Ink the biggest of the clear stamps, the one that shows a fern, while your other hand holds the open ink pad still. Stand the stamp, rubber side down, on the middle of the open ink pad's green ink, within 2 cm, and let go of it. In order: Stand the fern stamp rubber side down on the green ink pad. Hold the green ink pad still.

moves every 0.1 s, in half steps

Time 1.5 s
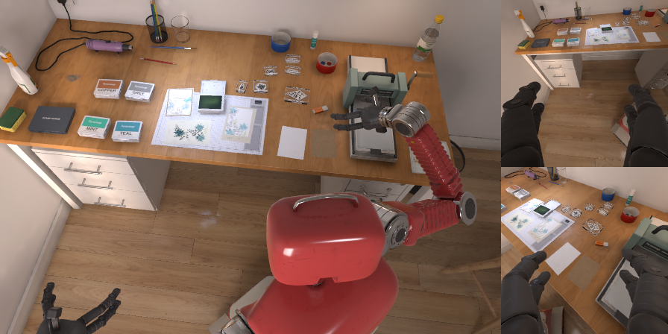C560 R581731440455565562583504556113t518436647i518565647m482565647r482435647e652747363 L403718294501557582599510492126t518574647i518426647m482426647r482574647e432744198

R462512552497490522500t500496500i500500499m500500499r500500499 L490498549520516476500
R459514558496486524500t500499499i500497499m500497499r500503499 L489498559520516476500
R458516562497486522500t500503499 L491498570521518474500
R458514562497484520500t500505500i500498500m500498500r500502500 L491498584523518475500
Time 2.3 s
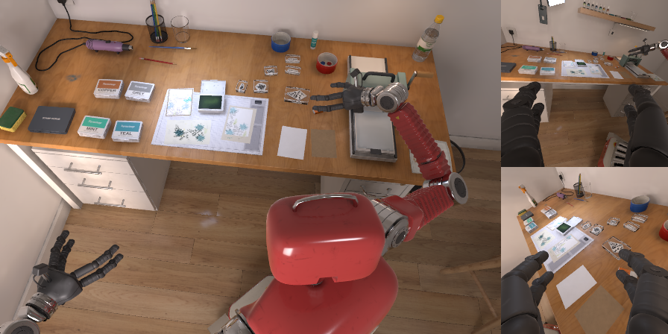C560 R564738463429553547566526570105t518438647i518560647m482560647r482440647e648744376 L401719325535527590594483469126t518574647i518426647m482426647r482574647e418734206

R473514543503484505500 L508510574511506488500
R476516537503486503500 L510510566509504490500
R479516536504486501500 L515510565508504492500
R478520538504484499500 L517512570508504492500e478528556
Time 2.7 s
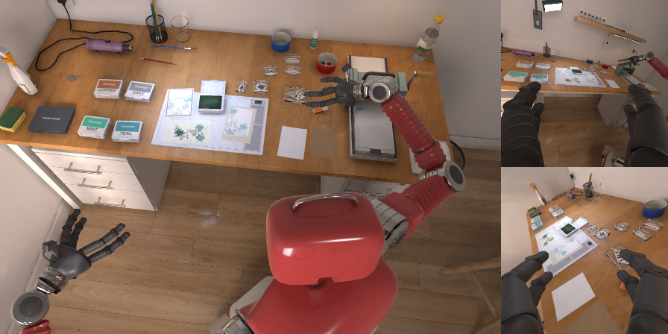C560 R558741472423550540557526578106t518439646i518561646m482561646r482439646e645739383 L403721340540518590591478464126t518574647i518426647m482426647r482574647e411730214

R478526540505482495500 L522516576506504493500
R480528540506482493500 L526518577506504493500
R484530539504482491500 L532518580506504493500
R486532540505482489500 L535522583506502493500
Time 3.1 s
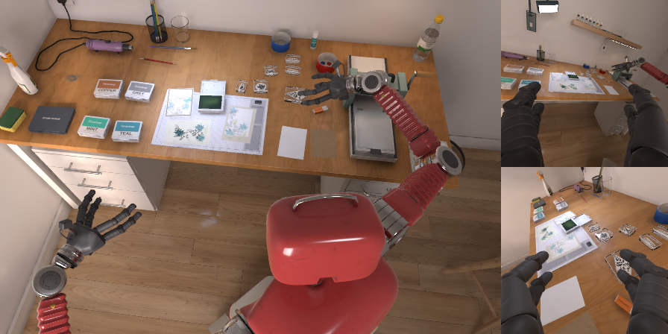C560 R554747480421552531547521586106t518439646i518561646m482561646r482439646e641733392 L408725356544512589588475460126t518574647i518426647m482426647r482574647e408740229

R488538538506482485500 L536524585503500495500
R489540534506482485500 L543526585503500497500
R491540535504482483500 L546528588
R493540535505484481500 L548530590500500498500
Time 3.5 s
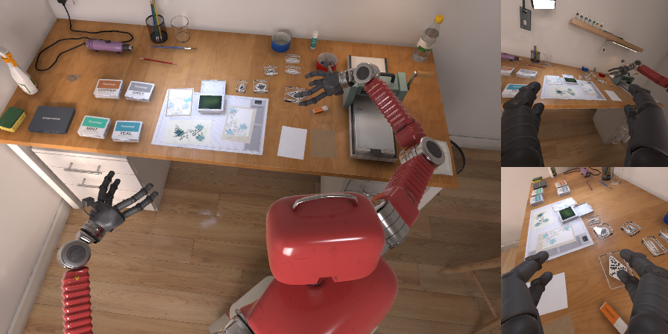C560 R551756487423560522537513592106t518439646i518561646m482561646r482439646e630735400 L416731374545509589587473459126t518574647i518426647m482426647r482574647e408748245

R497540538505484479500 L551530591500498498500
R501542537503484478500 L554532590
R503540538503486478500 L553532583498496501500
R505540538503488478500 L553532583497494503500e507502570
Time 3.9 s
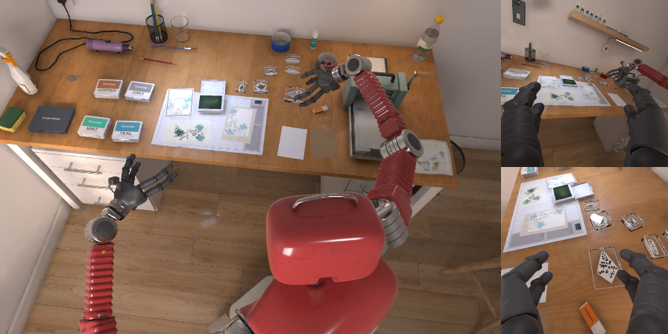C560 R551766495431570516528506596106t518439646i518561646m482561646r482439646e617736408 L427738394544509589587472460126t518574647i518426647m482426647r482574647e410753262

R505536536503490480500 L550530581495494503500
R506530532502492482500 L552530581495494503500
R505524528502492484500 L553534585495492505500
R505518522501494488500 L551534585494490509500
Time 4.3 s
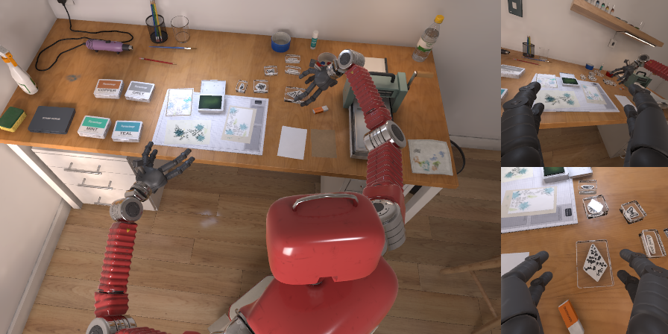C560 R552773502439578512521501598106t518439646i518561646m482561646r482439646e604732415 L437746411540513591590473465126t518574647i518426647m482426647r482574647e412753277

R504510517502498492500 L555534586491490510500
R503506511501500494500 L552534587491490510500
L550536587491488512500
L547536586489486512500
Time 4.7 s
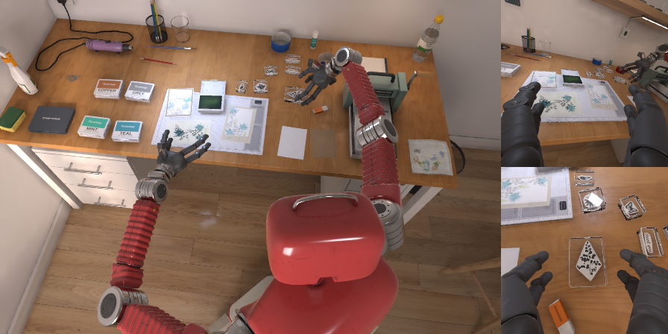C560 R553775505442581512520500598106t518439646i518561646m482561646r482439646e599730417 L447754430532521592594478473126t518574647i518426647m482426647r482574647e418751294

R502496499500500500500 L544536587486486513500
L545536592486484515500
L543538593485482519500
L540536588485482519500
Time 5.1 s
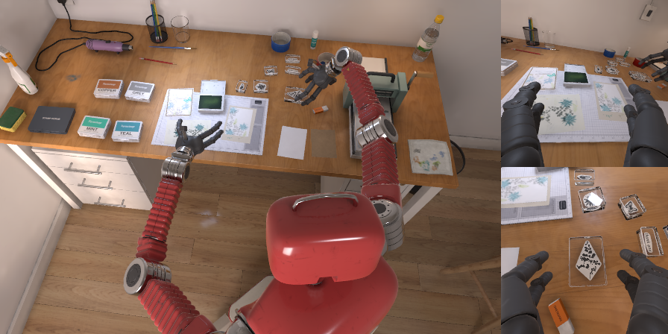C560 R553775505442581512520500598106t518439646i518561646m482561646r482439646e599730417 L456762449520532593598486484126t518574647i518426647m482426647r482574647e432751313

L534530579485484517500
L528526571486484515500
L521522557488486514500
L517516541491490510500
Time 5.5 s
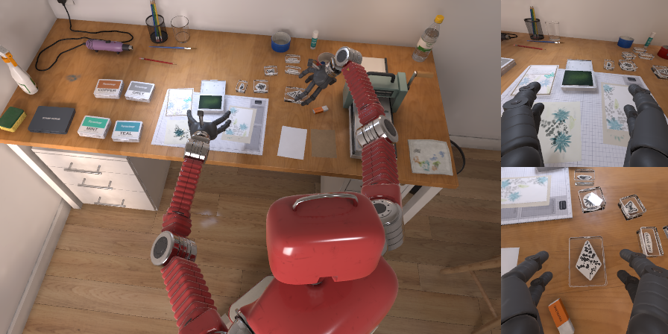C560 R553775505442581512520500598106t518439646i518561646m482561646r482439646e599730417 L462768464506542590600496495126t518574647i518426647m482426647r482574647e449745329

L510510525494494507500
L506506516497496505500
hold
hold
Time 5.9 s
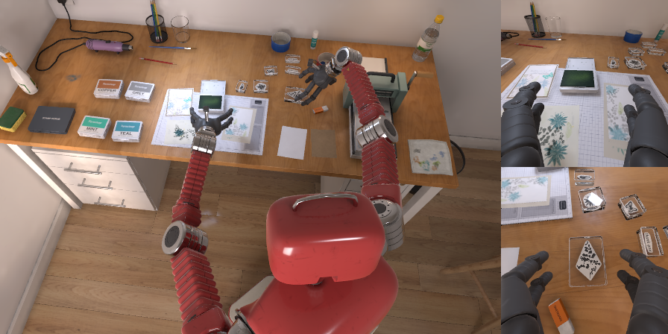C560 R553775505442581512520500598106t518439646i518561646m482561646r482439646e599730417 L463771468502545589600500498126t518574647i518426647m482426647r482574647e455741334

hold
hold
hold
L500494498
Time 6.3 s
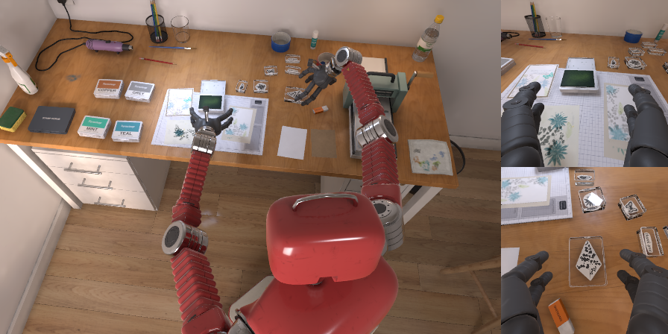C560 R553775505442581512520500598106t518439646i518561646m482561646r482439646e599730417 L463771468502545589600500498126t518574647i518426647m482426647r482574647e455741333

hold
hold
hold
hold
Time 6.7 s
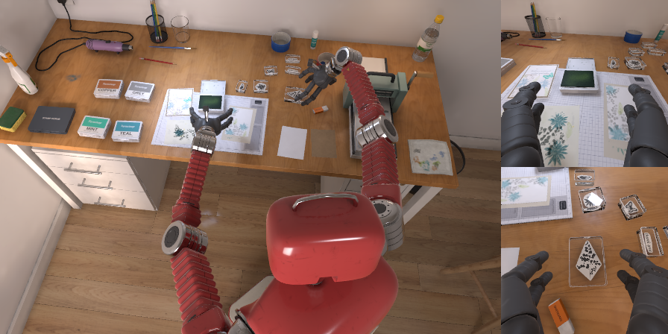C560 R553775505442581512520500598106t518439646i518561646m482561646r482439646e599730417 L463770468502545589600500498126t518574647i518426647m482426647r482574647e455741333

Re505492503
hold
Re512484503
R500498498e512482503
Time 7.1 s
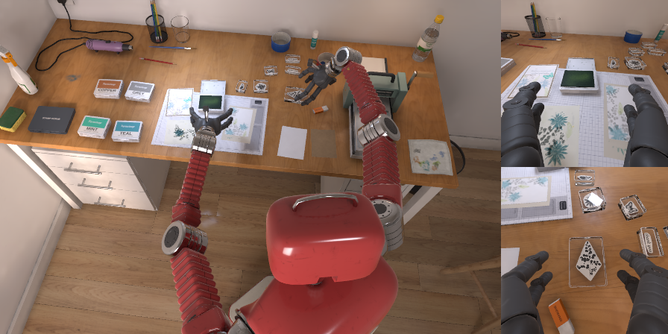C560 R553775505442581512520500598106t518439646i518561646m482561646r482439646e600728417 L463770468502545589600500498126t518574647i518426647m482426647r482574647e455741333

Re512480503
Re507482504
Re507480504
L502496499
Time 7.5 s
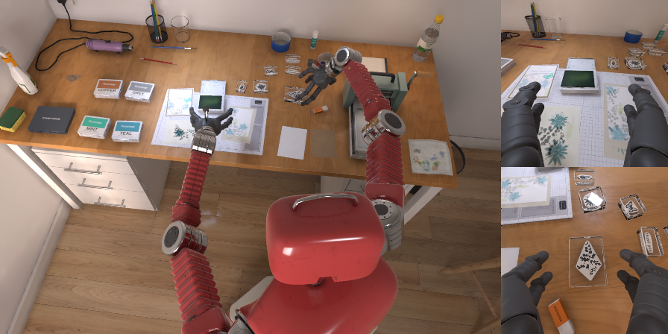C560 R553775505442581512520500598106t518439646i518561646m482561646r482439646e602724417 L463770468502545589600500498126t518574647i518426647m482426647r482574647e455741333

Re505482503
hold
Re503480505
hold
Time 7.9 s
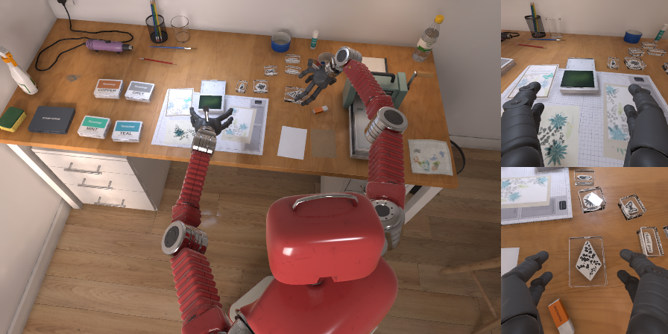C560 R553776505442581512520500598106t518439646i518561646m482561646r482439646e603721418 L463770468502545589600500498126t518574647i518426647m482426647r482574647e455741333

Re501480504
Re501480504
hold
Re499482504
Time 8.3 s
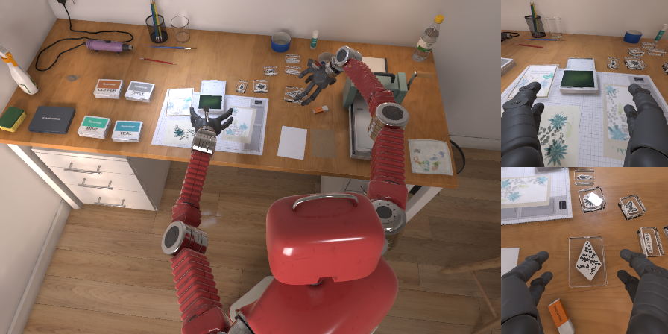C560 R553775505442581512520500598106t518439646i518561646m482561646r482439646e604717418 L463770468502545589600500498126t518574647i518426647m482426647r482574647e455741333

hold
Re497480505
hold
Re497484503
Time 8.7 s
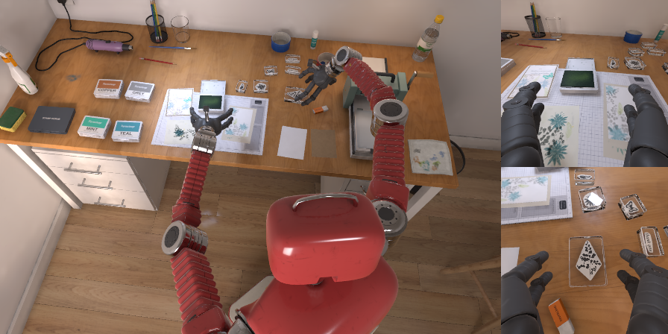C560 R553775505442581512520500598106t518439646i518561646m482561646r482439646e603713419 L463770468502545589600500498126t518574647i518426647m482426647r482574647e455741333

Re495482505
hold
Re495488503
hold
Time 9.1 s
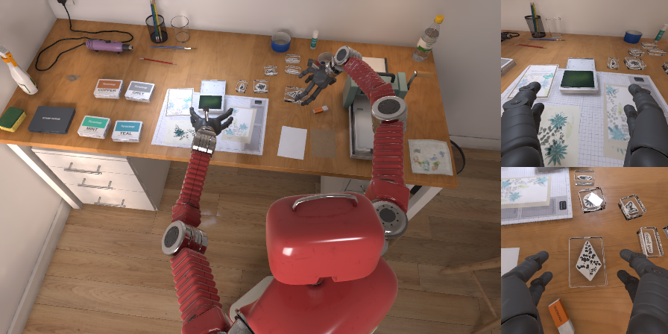C560 R553776505442581512520500598106t518439646i518561646m482561646r482439646e603711419 L463770468502545589600500498126t518574647i518426647m482426647r482574647e455741333

hold
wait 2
L500496498
hold
Re502504500 Le498508501
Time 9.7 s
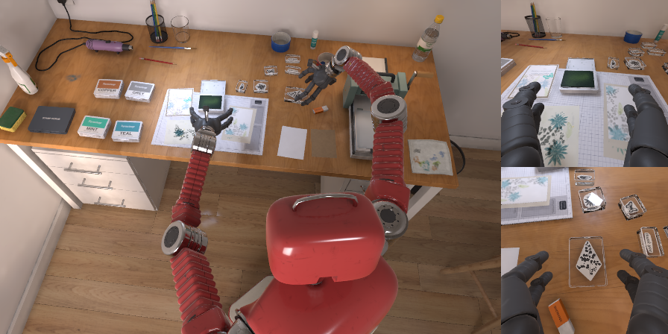C560 R553775505442581512520500598106t518439646i518561646m482561646r482439646e603710419 L463770468502545589600500498126t518574647i518426647m482426647r482574647e455741333

Re506506501 Le496514501
R500494498e510508500 L500496498e491518502
Re510508500 Le489520503
Re512512501 L502492499e487524503
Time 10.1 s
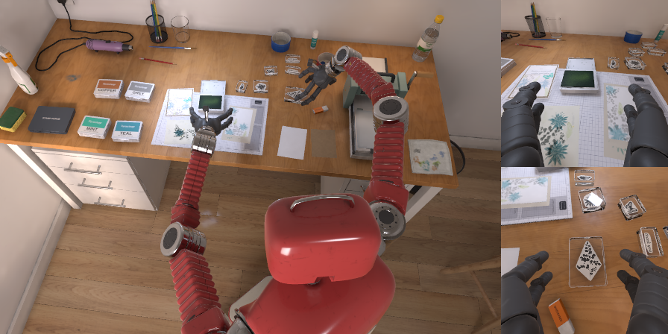C560 R553775505442581512520500598106t518439646i518561646m482561646r482439646e604711419 L463770468502545589600500498126t518574647i518426647m482426647r482574647e453745334

Re512514501 Le486526505
Re512516501 L500494500e484528506
Re512518501 Le482530506
R500494498e514520501 Le482534508
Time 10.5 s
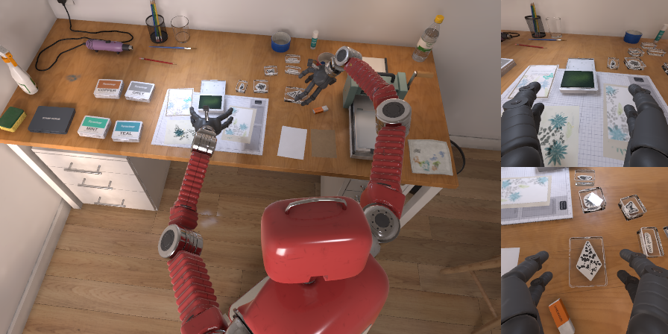C560 R553775505442581512520500598106t518439646i518561646m482561646r482439646e607715419 L463770468502545589600500498126t518574647i518426647m482426647r482574647e450750334

Re514524501 Le482534508
Re512526501 Le483534510
Re510524500 Le483532510
Re510526502 L500494498e483532510
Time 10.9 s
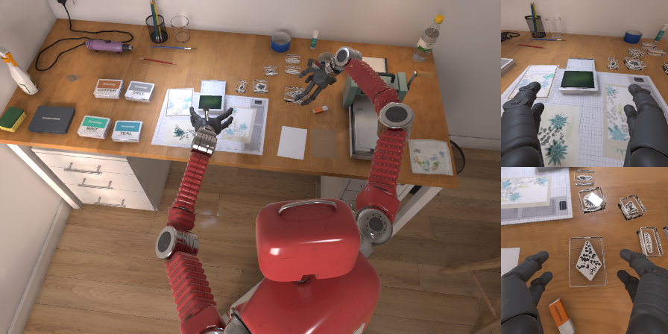C560 R553775505442581512520500598106t518439646i518561646m482561646r482439646e610719419 L463770468502545589600500498126t518574647i518426647m482426647r482574647e446757336

Re510530502 Le485532511
Re508528502 Le487530511
Re506528501 Le486530513
Re505528503 Le486530513
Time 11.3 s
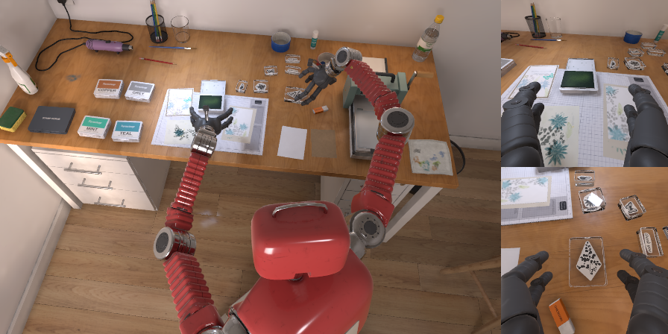C560 R553775505442581512520500598106t518439646i518561646m482561646r482439646e612725420 L463769468502545589600500498126t518574647i518426647m482426647r482574647e443764338

Re505532503 Le486530513
Re503532503 Le486530515
Re503532505 Le486530515
Re503534505 Le488532516
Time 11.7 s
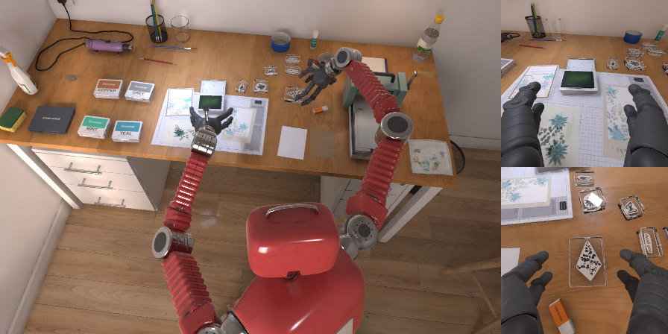C560 R553775505442581512520500598106t518439646i518561646m482561646r482439646e613732420 L463770468502545589600500498126t518574647i518426647m482426647r482574647e440770341

Re501534504 L502496499e490528516
R500496498e500532506 Le490526516
Re499532506 Le490526516
Re499534506 L500498500e490528516
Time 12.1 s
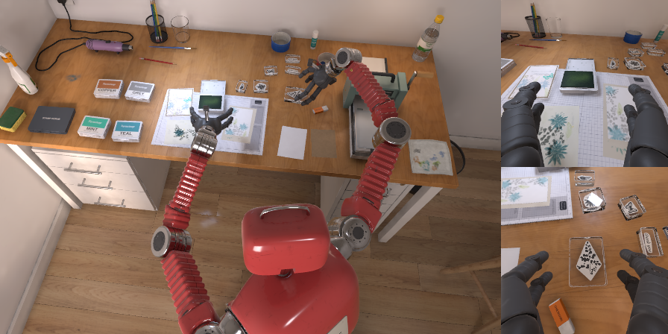C560 R553775505442581512520500598106t518439646i518561646m482561646r482439646e614738421 L463770468502545589600500498126t518574647i518426647m482426647r482574647e438776344

R500498500e497532505 Le492526516
R502498499e497526505 Le494522515
Re497518503 Le495514511
R500498498 L500496498
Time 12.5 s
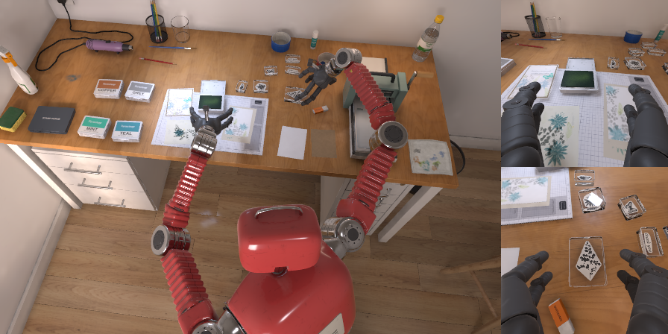C560 R553775505442581512520500598106t518439646i518561646m482561646r482439646e613744422 L463770468502545589600500498126t518574647i518426647m482426647r482574647e436780347

Re497510503 L500500498e499508506
Le499508506
hold
hold
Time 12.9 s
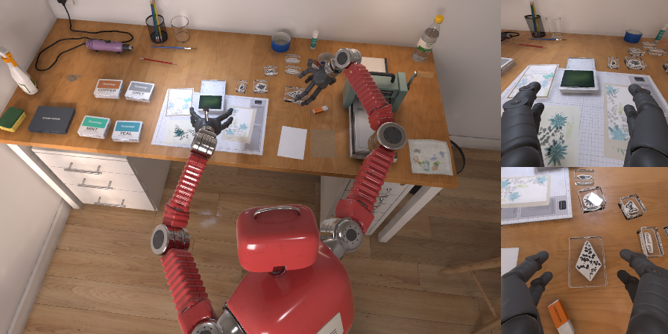C560 R553776505442581512520500598106t518439646i518561646m482561646r482439646e613746422 L463770468502545589600500498126t518574647i518426647m482426647r482574647e436781348

hold
hold
hold
R494500500500498500500t500502500i500498500m500498500r500502500 L500498508
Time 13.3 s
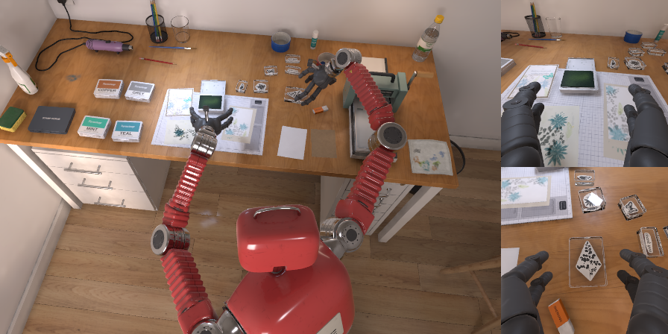C560 R553775505442581512520500598106t518439646i518561646m482561646r482439646e613745422 L463770468502545589600500498126t518574647i518426647m482426647r482574647e436781348

R484502504t500506500i500494500m500494500r500506500 L498498518e502482507
R477508509500496500500t500509500i500491500m500491500r500509500 L497502530e502470509
R477512509500496500500t500511500i500490500m500490500r500510500 L493504535502500500500e502466509
R480514507i500489500m500489500r500511500 L495506538504500499500e508470510
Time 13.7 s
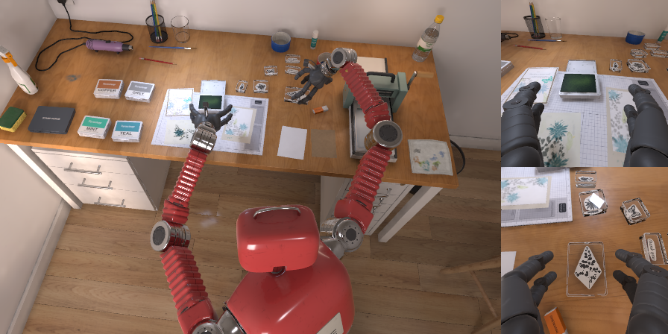C560 R549777506442581510518500598089t518448646i518553646m482553646r482447646e610745424 L462771474502545589600500498126t518574647i518426647m482426647r482574647e437776349

R484518504t500505500i500489500m500489500r500511500 L494510540504500499500e516476510
R491518502t500504500i500488500m500488500r500512500 L497514538504500499500e520480511
R496514501t500506500i500488500m500488500r500512500 L495516536504500501500e520480511
R498510500t500507500i500495500m500500501r500501500 L494520532504500501500e522486512
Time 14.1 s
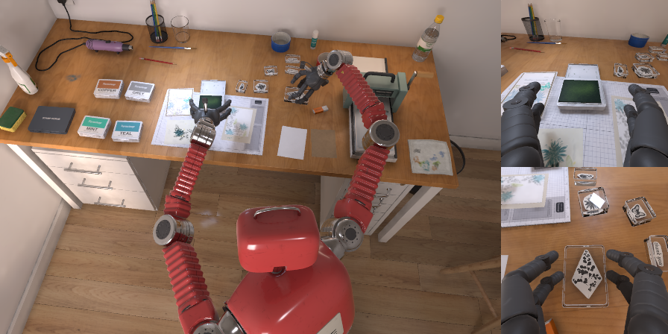C560 R547781507442581510517500598068t518455646i518539646m482542646r482458646e608746425 L461774482502542591600500498126t518574647i518426647m482426647r482574647e440771352

R500510500t500508500i500495500 L495522528
R500508500t500505500i500496500 L497524522
R500504498t500505500 L498520516
Rt500505500r500501500 L500516508
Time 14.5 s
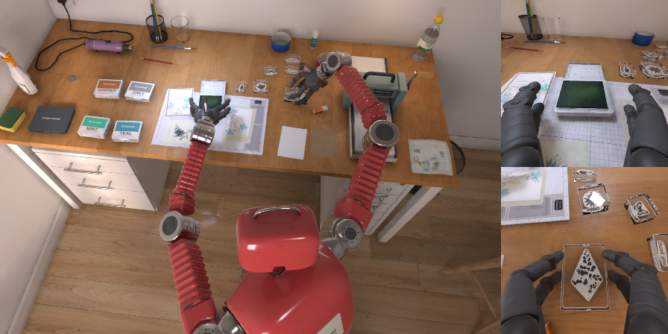C560 R546783507442581510517500598055t518463646i518534646m482544647r482457646e608747425 L460779487502541591600500498126t518574647i518426647m482426647r482574647e445770354

Rt500501500m500499499r500502500 L501512504
Rt500502500i500494499m500493499r500508500 L500508502
R500498498t500502500m500492499 L500504500
Rt500504500i500493500m500491500r500509500
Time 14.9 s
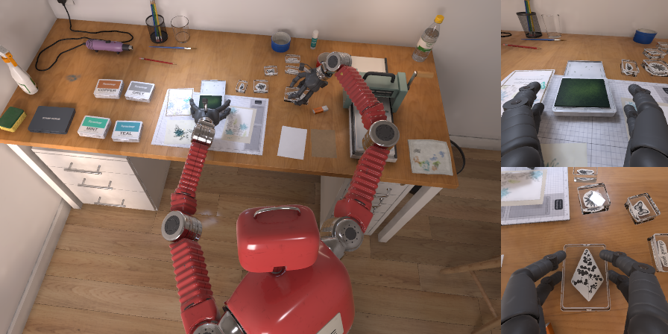C560 R546783507442581510517500598047t518466646i518529646m482543646r482459646e609747425 L460781488502541591600500498126t518574647i518426647m482426647r482574647e446771354

Ri500496500 L500498498
R502496500
R502492500
R500482498
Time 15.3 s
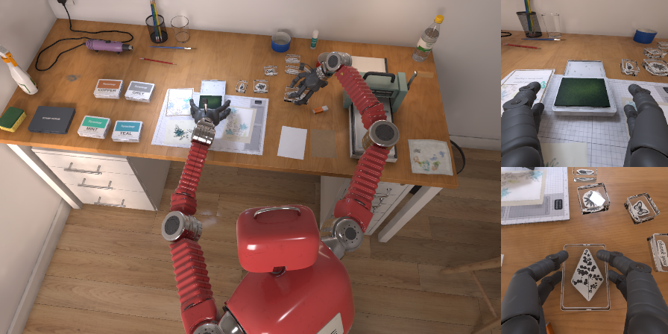C560 R546783507442581510517500598041t518469646i518526646m482543647r482459647e608747425 L460782488502541591600500498126t518574647i518426647m482426647r482574647e446771354

R499470498m500492499
R497456497500498500500
R494450499
R488446497
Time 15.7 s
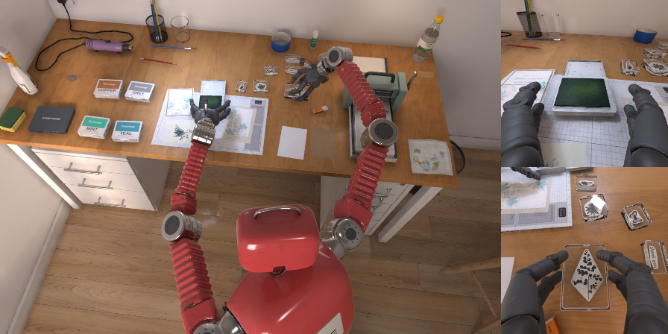C560 R546776507442581510517500599041t518469646i518526646m482542647r482458647e606744425 L460782488502541591600500498126t518574647i518426647m482426647r482574647e446771354

R483448496
R480454497
R482466498
R488480497
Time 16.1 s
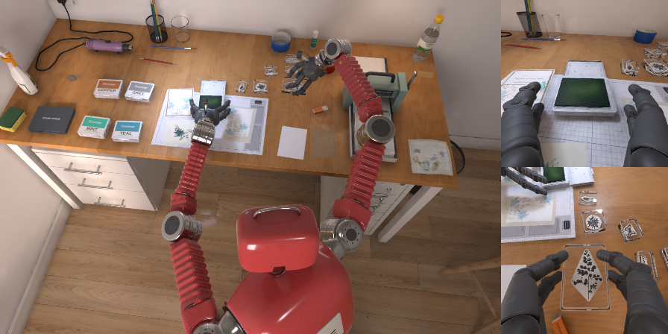C560 R542767507442581510517500599041t518469646i518526646m482542647r482458647e603741426 L460782488502541591600500498126t518574647i518426647m482426647r482574647e446771354

hold
hold
hold
Lm500502500r500498500
Lm500507502r500493502
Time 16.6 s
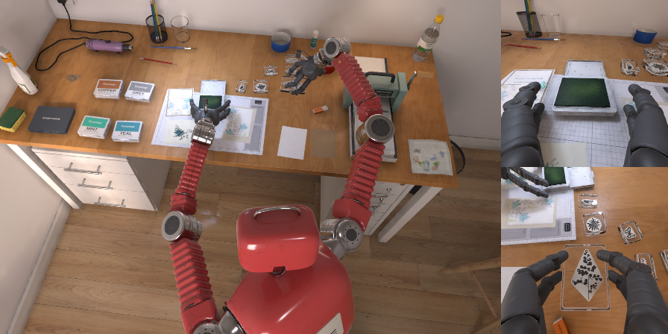C560 R541767507442581510517500599041t518469646i518526646m482542647r482458647e602740426 L460782488502541591600500498126t518574647i518426647m482427647r482573647e446771354

Lm500507502r500493502
Lm500507501r500493501
Lm500506501r500494501
Lm500505500r500495500
Lm500506500r500494500
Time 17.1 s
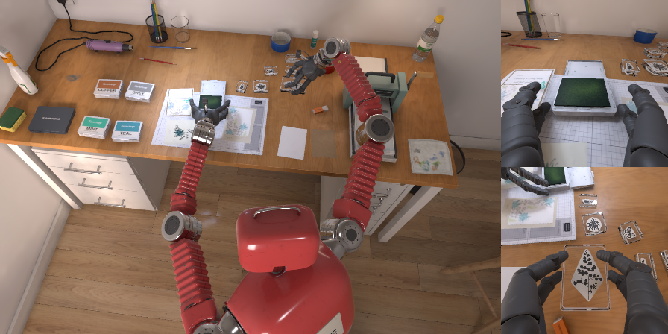C560 R541767507442581510517500599041t518469646i518526646m482542647r482458647e602740426 L460782488502541591600500498126t518574647i518426647m482437649r482563649e446771354

Lm500506500r500495500
Lm500506500r500494500
Lm500506500r500494500
Lm500507500r500493500
Lm500508500
R499494498
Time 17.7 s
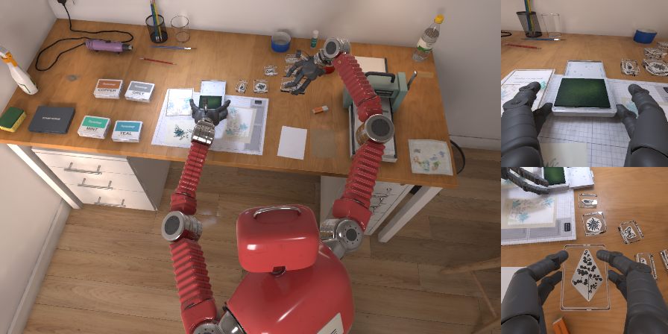C560 R541767507442581510517500599041t518469646i518526646m482542647r482458647e602740426 L460782488502541591600500498126t518574647i518426647m482442648r482559648e446771354

R482490498
R460484494
R436478492500502500500
R419476492
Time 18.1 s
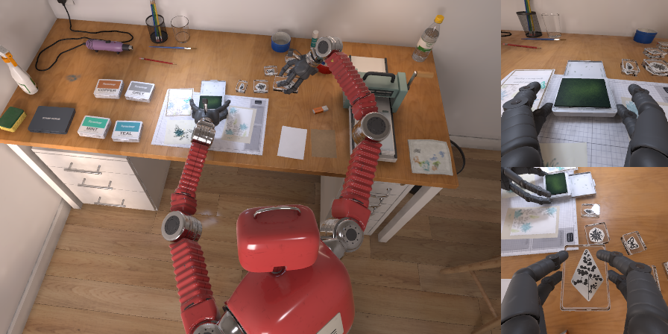C560 R532764506442581510518500598041t518469646i518526646m482542647r482458647e599739427 L460782488502541591600500498126t518574647i518426647m482442647r482559647e446771354

R404474495e442474510
R396474497500502500500
R392476496
R390480495502502500500
